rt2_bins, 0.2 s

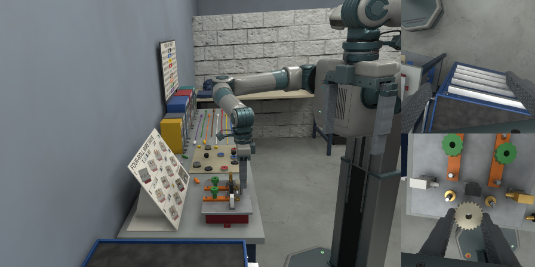R 559 49 129, 0 0 -100, -37 -93 0, 45. L 510 492 449, 0 0 -100, 0 100 0, 128. Base. Camera 994 969 684, -27 -91 -33, -95 30 -5

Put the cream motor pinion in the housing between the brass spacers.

0 129 126 128 128 128 128 185 128 128 128 128 128 128 0 128 128 128
